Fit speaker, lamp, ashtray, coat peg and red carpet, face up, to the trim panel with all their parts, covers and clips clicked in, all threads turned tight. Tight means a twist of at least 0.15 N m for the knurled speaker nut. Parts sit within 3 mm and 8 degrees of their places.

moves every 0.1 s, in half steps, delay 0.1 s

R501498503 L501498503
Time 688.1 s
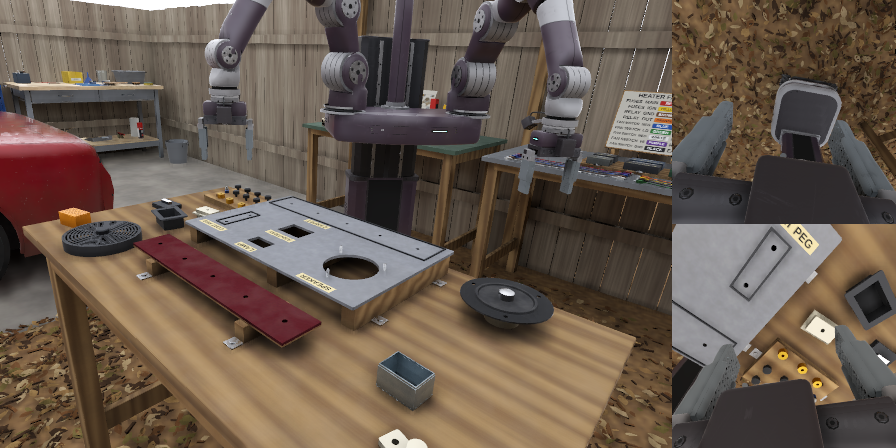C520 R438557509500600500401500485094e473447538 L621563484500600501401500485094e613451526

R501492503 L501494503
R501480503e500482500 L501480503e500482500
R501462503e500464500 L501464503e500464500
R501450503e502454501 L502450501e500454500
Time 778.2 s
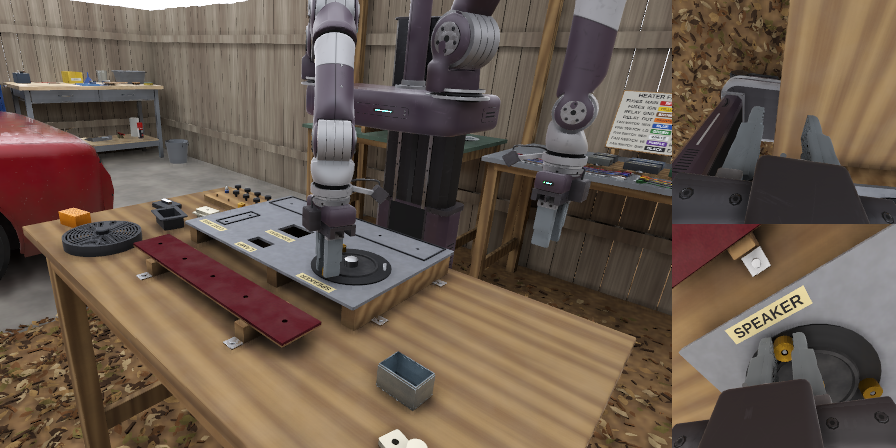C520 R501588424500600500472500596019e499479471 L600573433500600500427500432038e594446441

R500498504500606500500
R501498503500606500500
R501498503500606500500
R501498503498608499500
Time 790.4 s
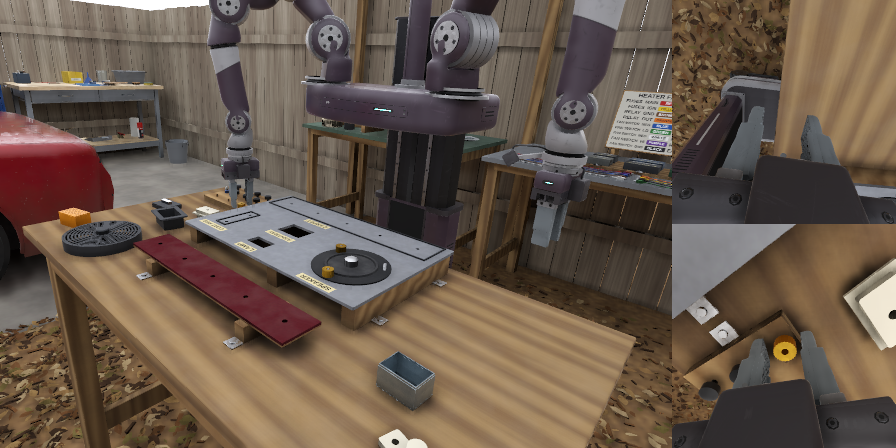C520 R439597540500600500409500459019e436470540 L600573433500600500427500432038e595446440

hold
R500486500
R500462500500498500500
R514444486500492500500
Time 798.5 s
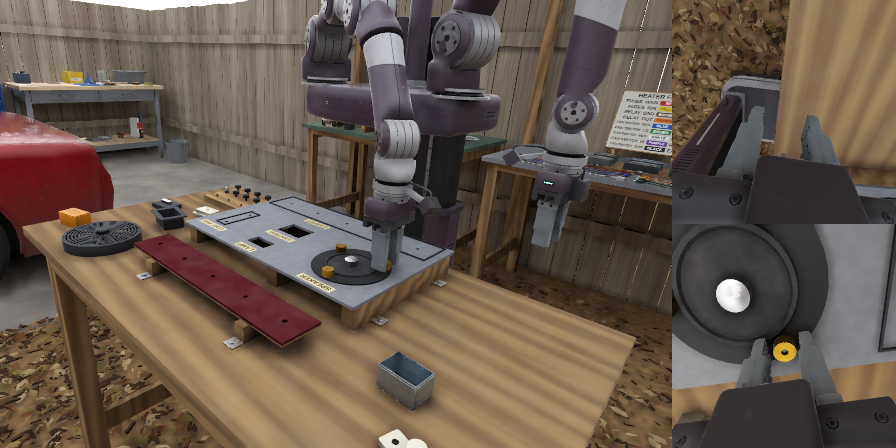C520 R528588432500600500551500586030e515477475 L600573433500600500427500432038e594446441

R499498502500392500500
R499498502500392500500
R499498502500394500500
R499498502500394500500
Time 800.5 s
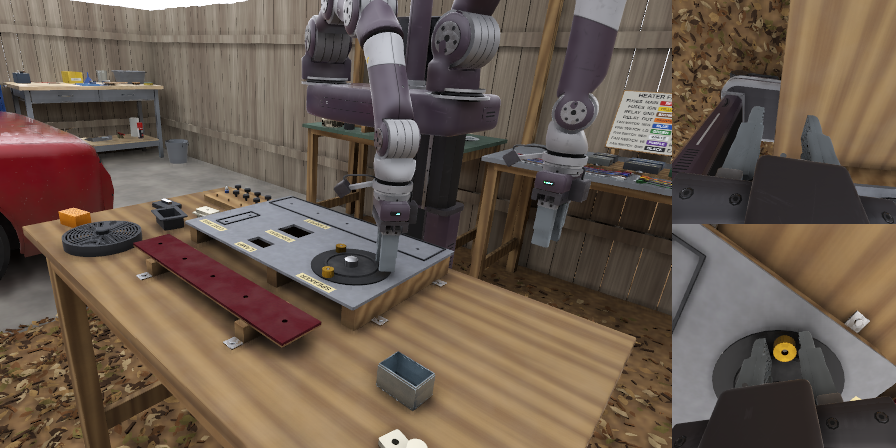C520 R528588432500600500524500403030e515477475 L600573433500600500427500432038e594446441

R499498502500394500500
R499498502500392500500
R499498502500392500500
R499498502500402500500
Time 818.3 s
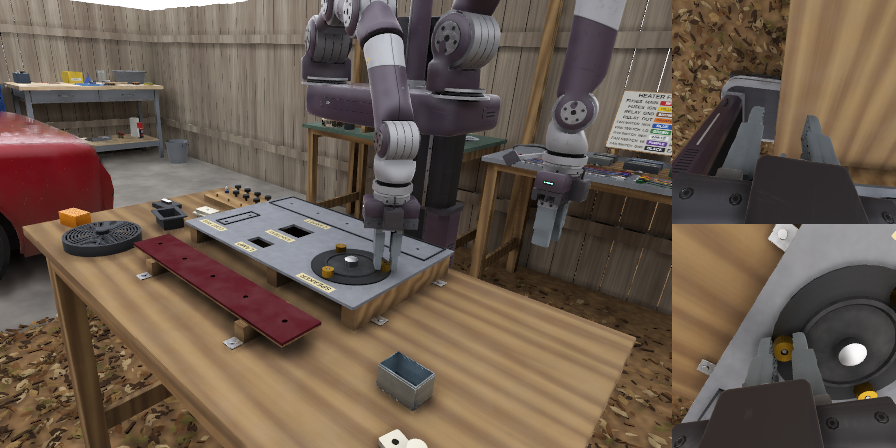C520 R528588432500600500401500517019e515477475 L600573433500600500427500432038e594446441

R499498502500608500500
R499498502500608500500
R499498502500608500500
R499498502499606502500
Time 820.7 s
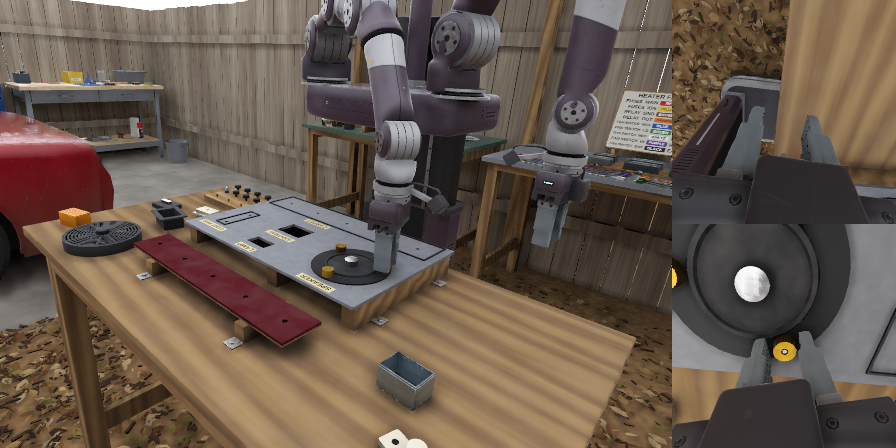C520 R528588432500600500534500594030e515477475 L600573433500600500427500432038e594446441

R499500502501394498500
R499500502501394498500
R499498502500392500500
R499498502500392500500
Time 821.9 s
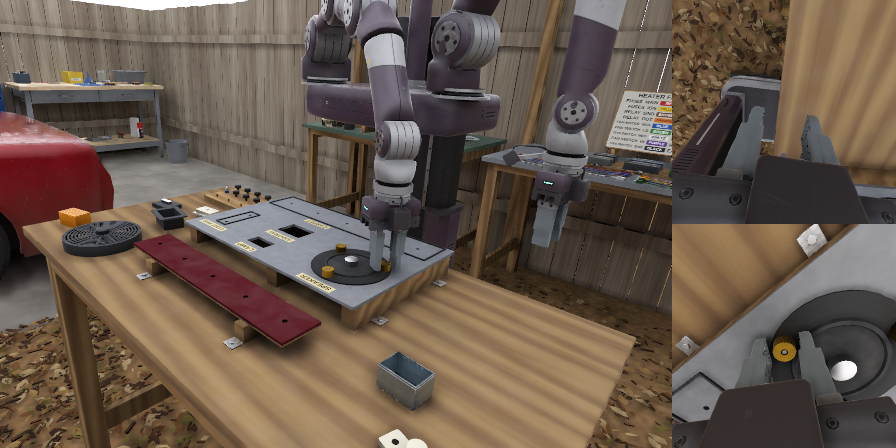C520 R528588432500600500410500457030e515477475 L600573433500600500427500432038e594446441

R499498502500392500500
R499498504500392500500
R499498502500392500500
R499498502500392500500
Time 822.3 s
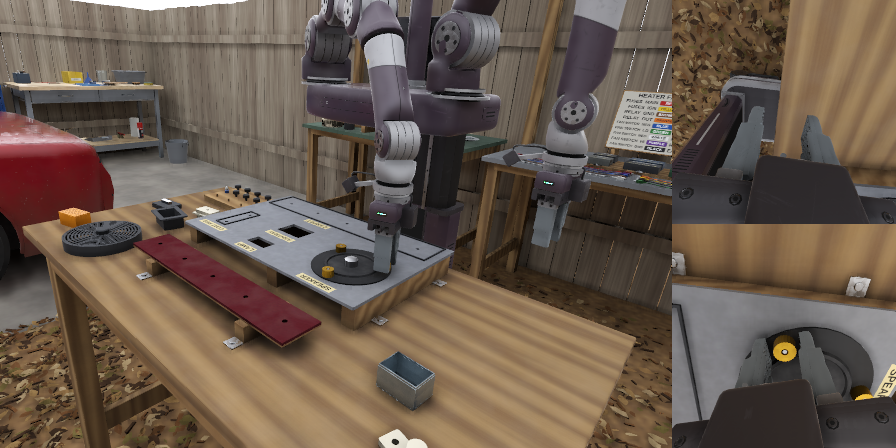C520 R528588432500600500475500403030e515477475 L600573433500600500427500432038e594446441

R499498502500392500500
R499498502500392500500
R499498502500394500500
R499500504500394500500
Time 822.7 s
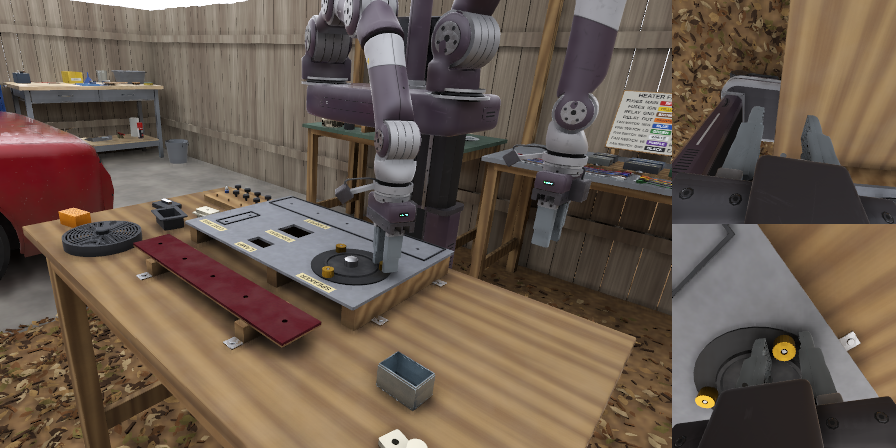C520 R528588432500600500551500414030e515477475 L600573433500600500427500432038e594446441

R499498502500392500500
R499498502500392500500
R499498502500402500500
R499500502500438500500
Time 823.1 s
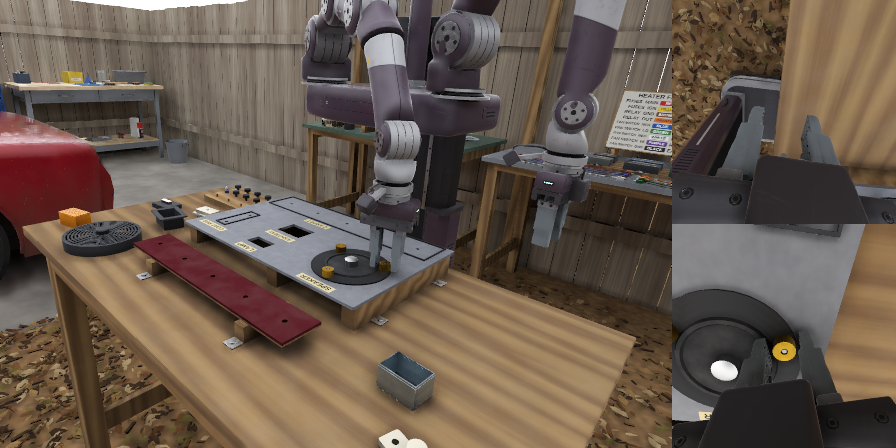C520 R528588432500600500597500474030e515477475 L600573433500600500427500432038e594446441

R499498502500476500500
hold
hold
R499500502500502500471
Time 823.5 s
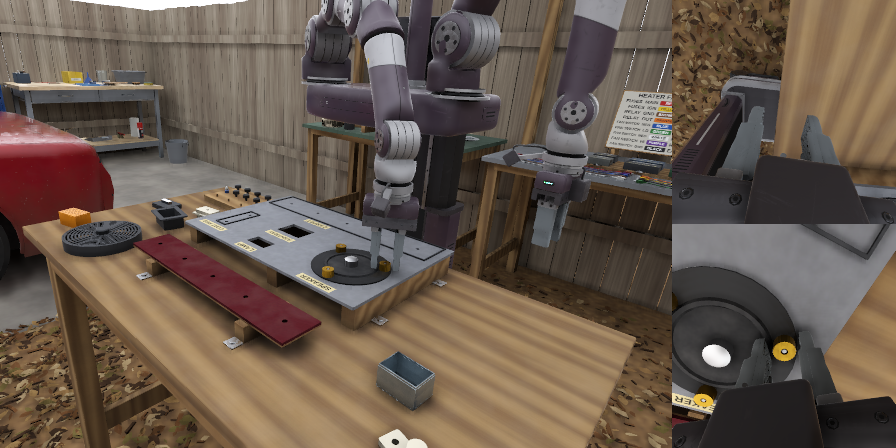C520 R528588432500600500599500484030e515477475 L600573433500600500427500432038e594446441

hold
hold
hold
R499498502500506500500
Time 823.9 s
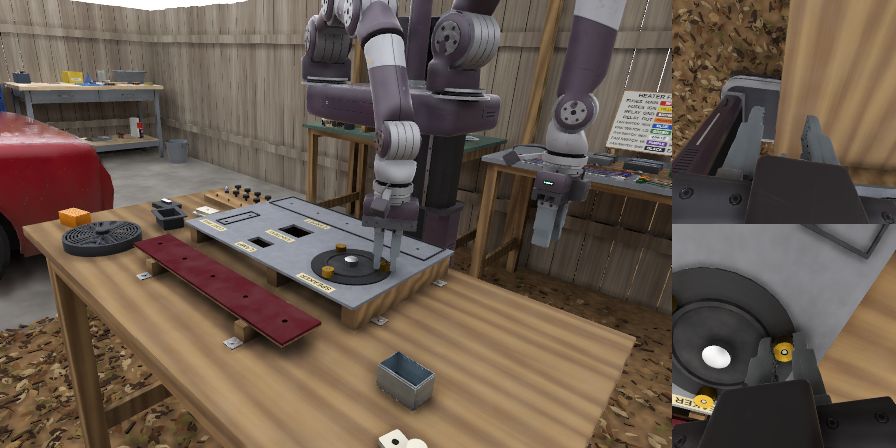C520 R528588432500600500599500484019e515477475 L600573433500600500427500432038e594446441

R499498502500542500500
R499498502500582500500
R499498502500602500500
R499498502498606499500
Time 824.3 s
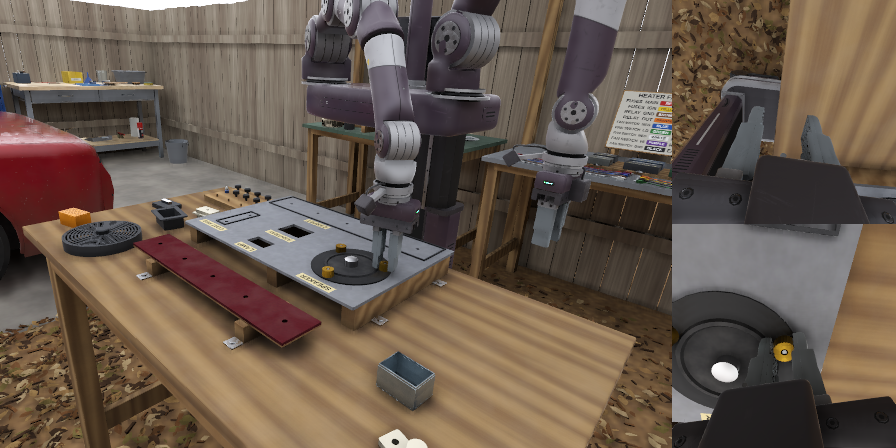C520 R528588432500600500579500439019e515477475 L600573433500600500427500432038e594446441

R499498502498606499500
R499498502500606500500
R499498502500604500500
R499498502500604500500
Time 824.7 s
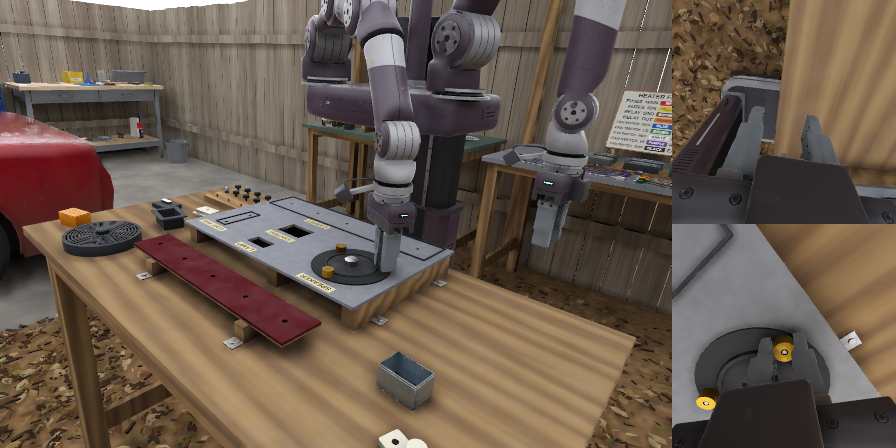C520 R528588432500600500523500403019e515477475 L600573433500600500427500432038e594446441

R499498502500604500500
R499498502500606500500
R499498502500606500500
R499498502499606502500
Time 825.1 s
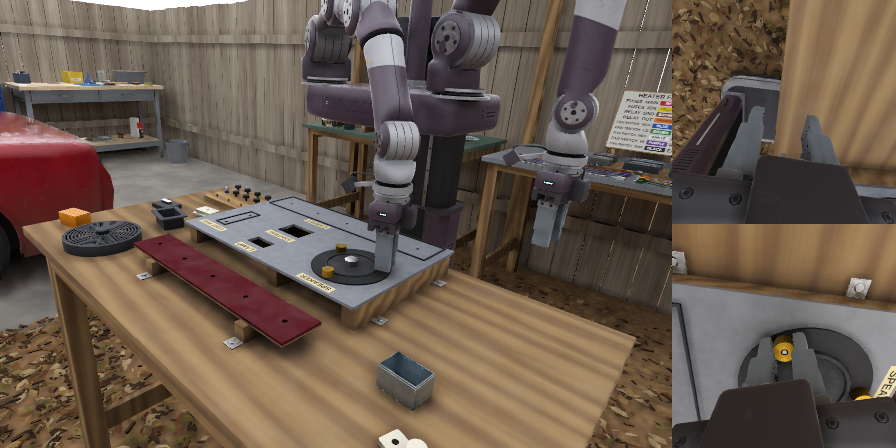C520 R528588432500600500441500419019e515477475 L600573433500600500427500432038e594446441

R499498502499606502500
R499498502500606500500
R499498502498606499500
R499498502498606499500
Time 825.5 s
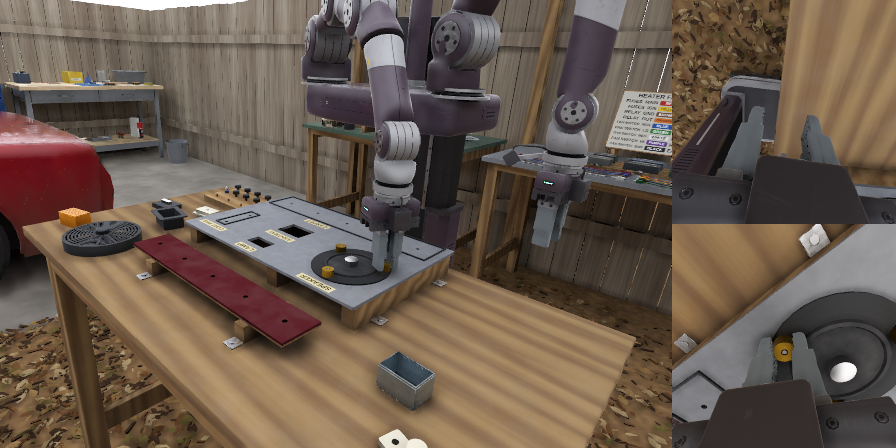C520 R528588432500600500404500474019e515477475 L600573433500600500427500432038e594446441

R499498502500606500500
R499498502500606500500
R499498502499606502500
R499498502499606502500
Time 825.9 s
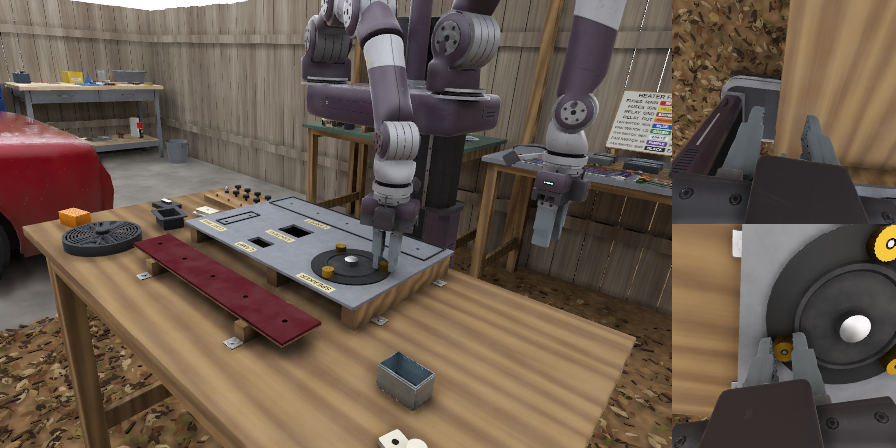C520 R528588432500600500418500557019e515477475 L600573433500600500427500432038e594446441

R499498502500606500500
R499498502500600500500
R499498502500564500500
hold
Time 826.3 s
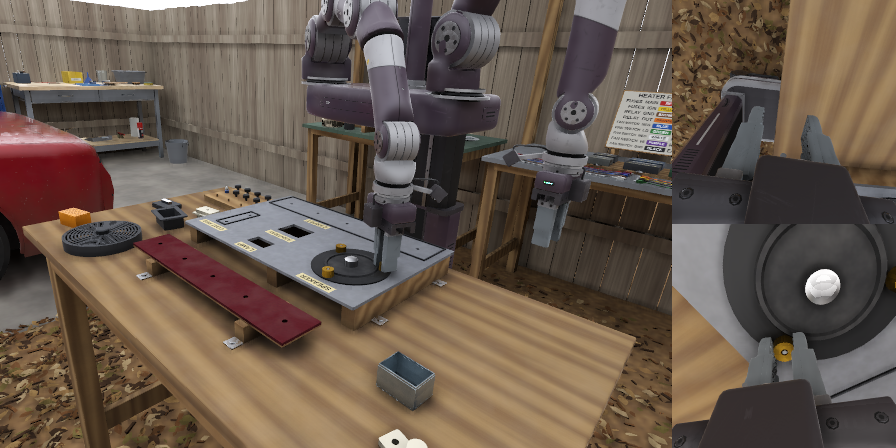C520 R528588432500600501468500595019e515477475 L600573433500600500427500432038e594446441

hold
hold
R499498502500504500514
hold
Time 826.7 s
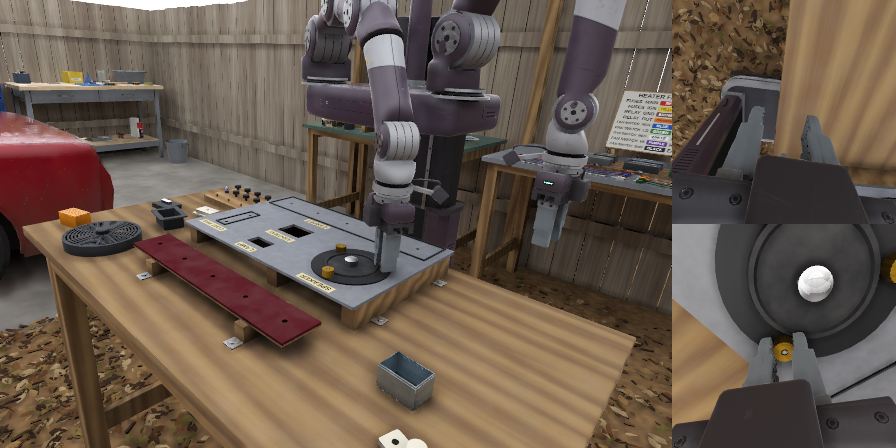C520 R528588432500600501470500595032e515477475 L600573433500600500427500432038e594446441

hold
hold
R499490504
R499474504
R499458502
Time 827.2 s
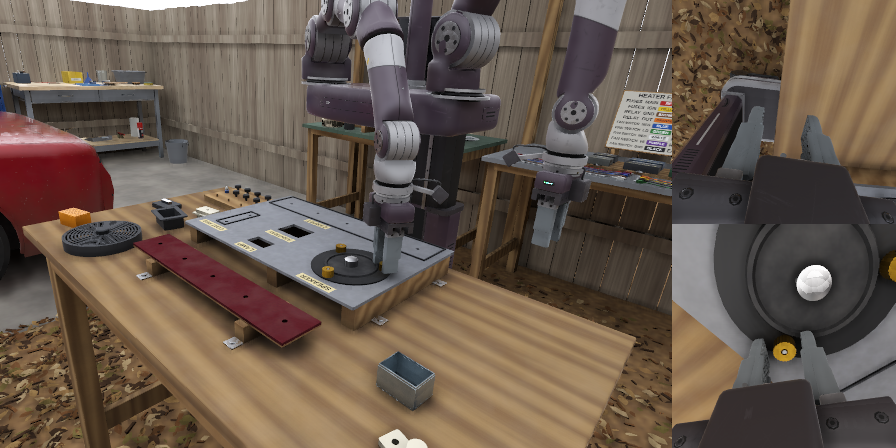C520 R528587432500600500471500596033e515475475 L600573433500600500427500432038e594446441

R499444502
R499444504
R499454502
R499472502
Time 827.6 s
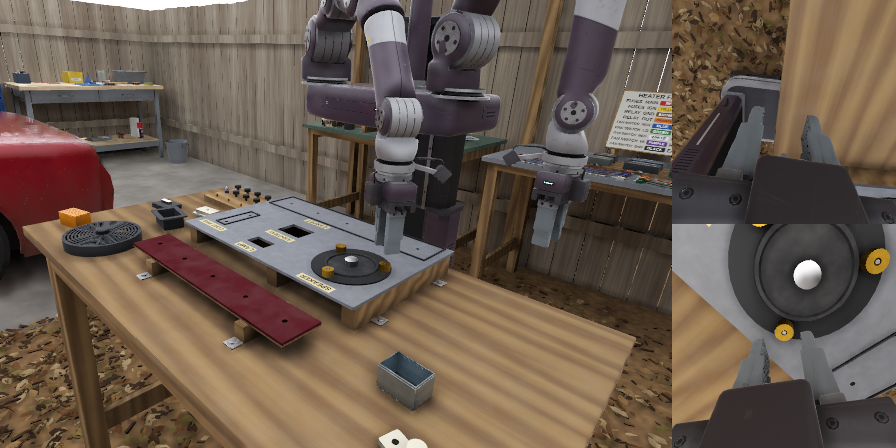C520 R528576432500600500471500596033e515466477 L600573433500600500427500432038e594446441

R499486502
hold
hold
hold
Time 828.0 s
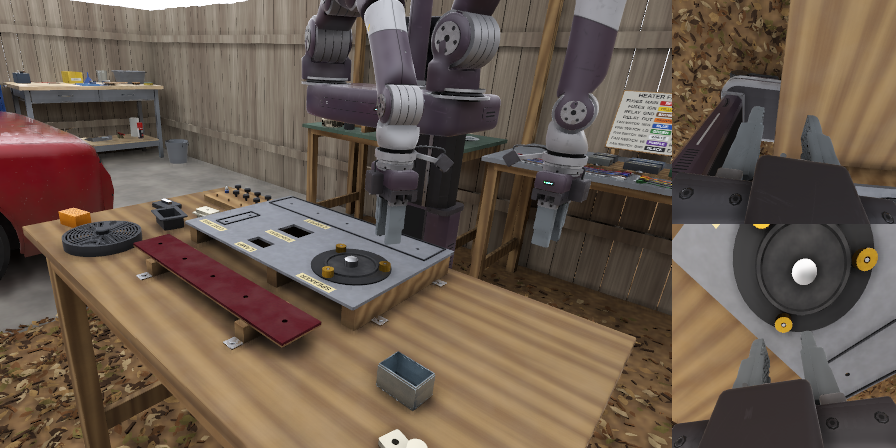C520 R528574432500600501471500596033e515465477 L600573433500600500427500432038e594446441

B503497500
B512489500
B524478500
B533469501
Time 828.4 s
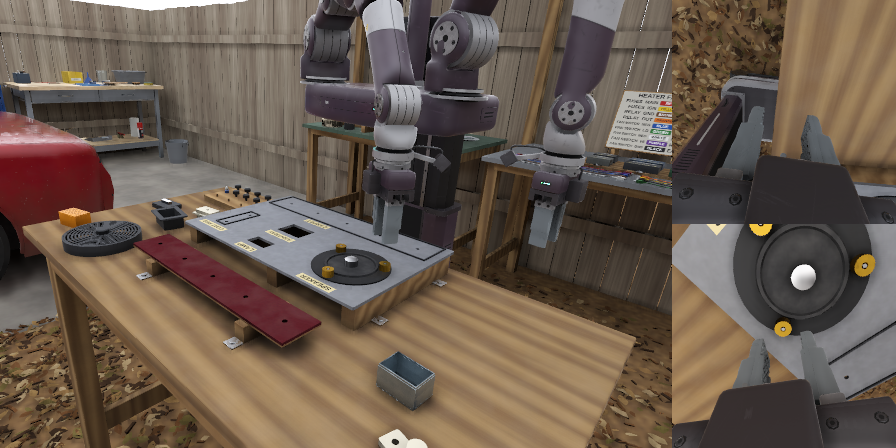C520 R525574432499600500471499596033e512465477 L597573433499600500427499432038e592446441

B537465501
B534467500
B527474500
B515486500
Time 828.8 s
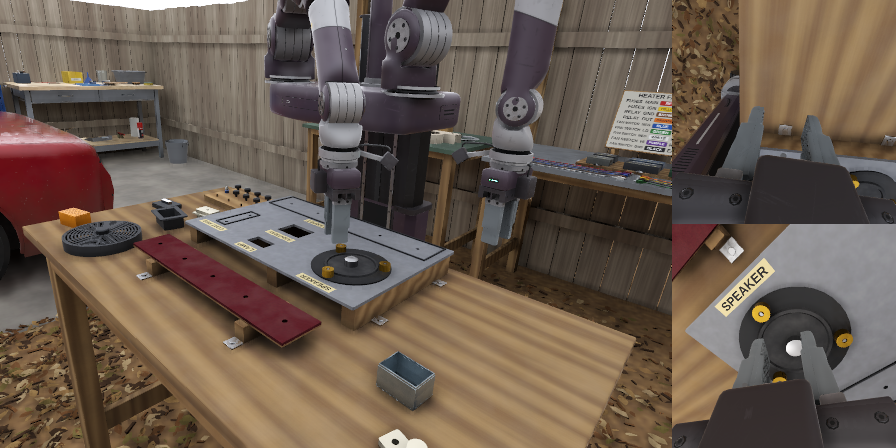C520 R500574431501600501471500596033e489465476 L572572432501600500427501432038e569446439

hold
hold
R506500502499500502500
hold
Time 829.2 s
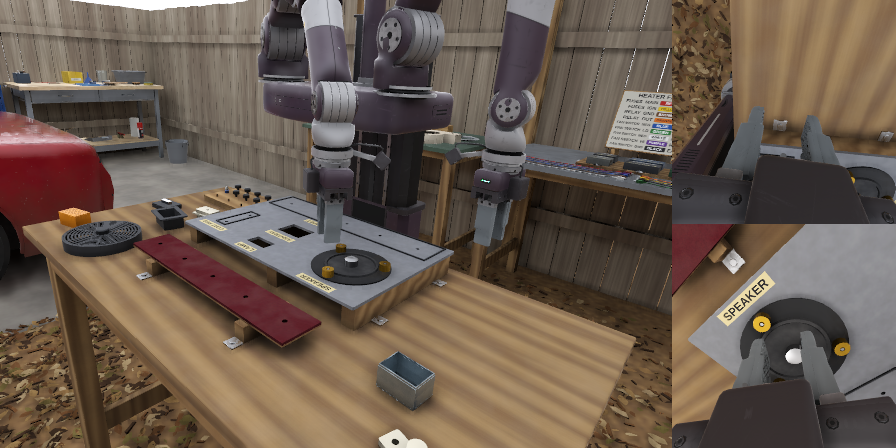C520 R502574431499600500471499596033e488465476 L574573432499600500427500432038e567446439

hold
hold
hold
hold
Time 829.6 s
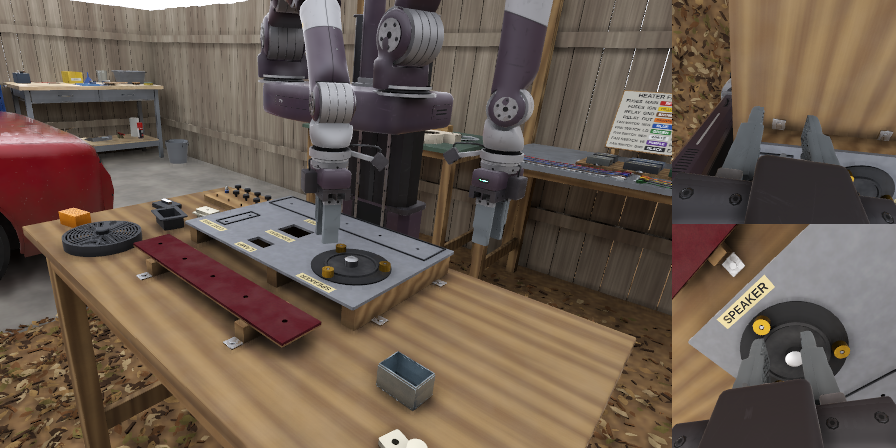C520 R500574431500600500471500596033e487465476 L572573432500600500427500432038e567446439

R504498501
hold
R491498505500500500519
R471502512500496500500
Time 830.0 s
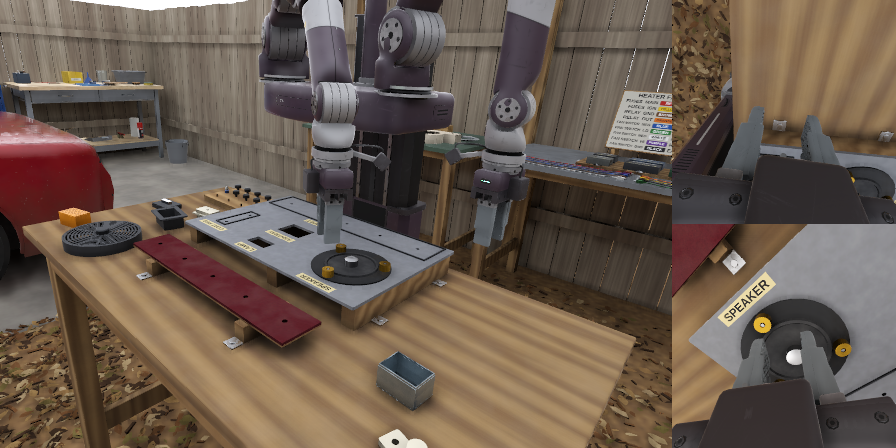C520 R500574431500600500471500596047e487465476 L573573432500600500427500432038e567446439

R451504521500490500500
R425506531500486500500
R407508540500484500500
R399510544500484500500
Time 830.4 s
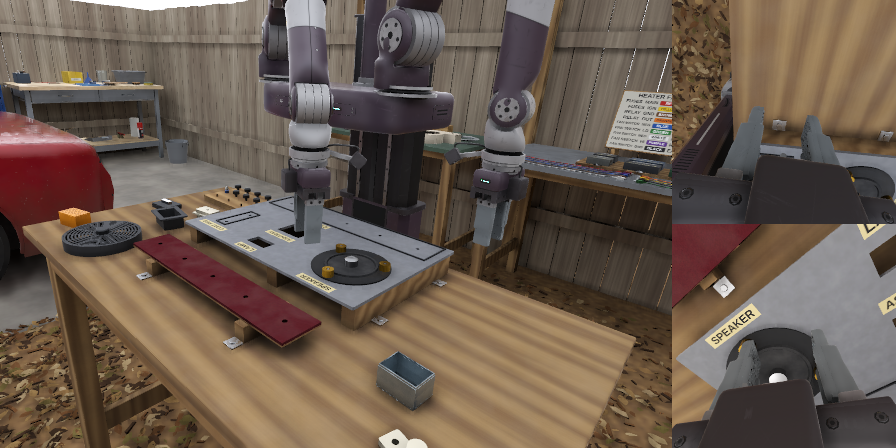C520 R486576436500600500462500593052e479462476 L573573432500600500427500432038e567446439

R397510543500482500500
R397510543500482500500
R394510544500482500500
R396510545501482503500
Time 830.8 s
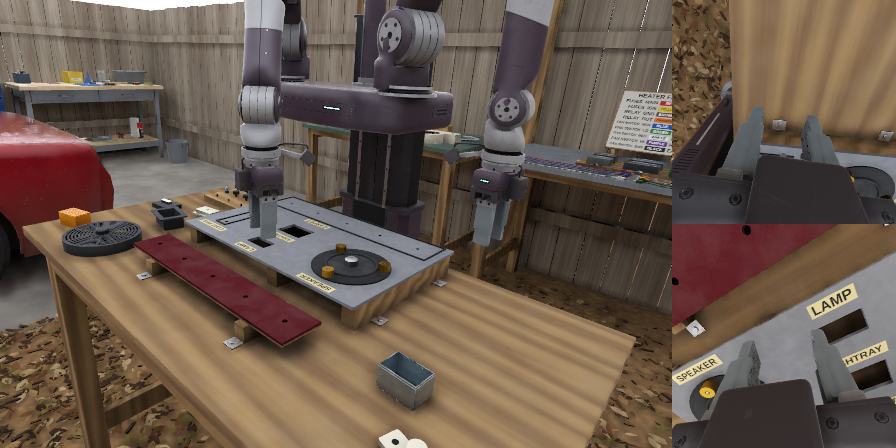C520 R464578445501600500450501587052e464459478 L573573432500600500427500432038e567446439

R397510543501482503500
R397510543499482502500
R395510542500482500500
R394510544502482501500
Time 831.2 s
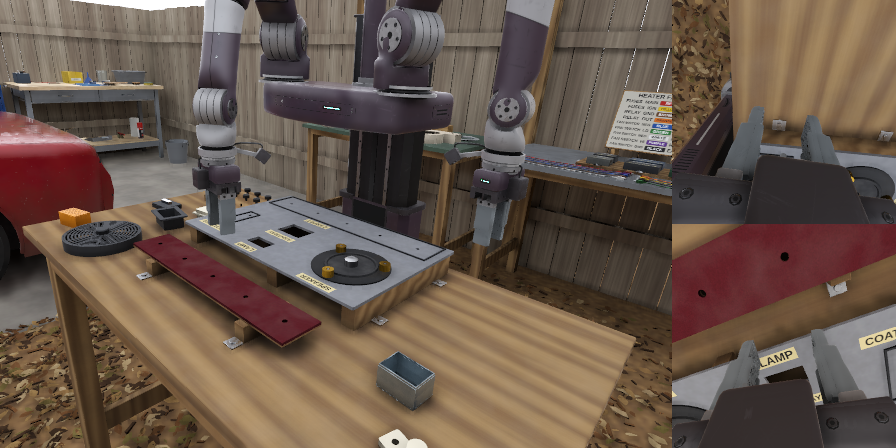C520 R442581454501600500439501579052e449459481 L573573432500600500427500432038e567446439

R394510544501482503500
R397510543499482502500
R397510543499482502500
R395510542501482503500
